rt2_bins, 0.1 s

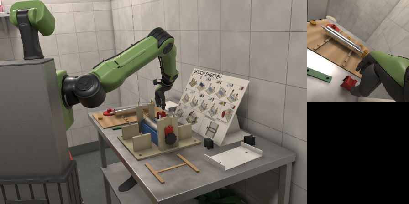R 562 -406 84, 0 0 -100, 92 40 0, 45, tips 14 17 124, 21 77 126, 4 77 125, -13 77 121. Base. Camera -879 -447 533, 96 5 -28, 4 -100 -6

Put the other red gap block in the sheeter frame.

0 128 128 124 128 128 128 135 128 128 128 128 128 128 128 128 128 128 128 128 128 128 128
